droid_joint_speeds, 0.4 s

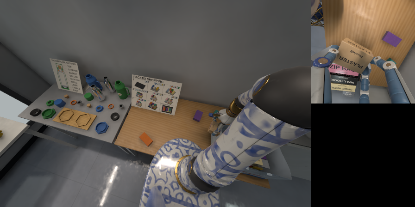R joints 1 12 -26 131 9 38 -14, 360 -140 235, 0 0 -100, 95 -32 0, 61, tips 0 -72 150, 15 15 149, -15 15 149. Torso joints 575. Base. Camera 9 169 848, 55 14 -83, 26 -97 0

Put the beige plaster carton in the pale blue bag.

[0.17, 0.08, -0.30, -0.13, 0.13, 0.11, 0.65, 0.68, 0.000, 0.000, 0.000, 0.000, 0.000, 0.000, 0.000, 0.000, 0.000, 0.000, 0.000, 0.000, 0.000]
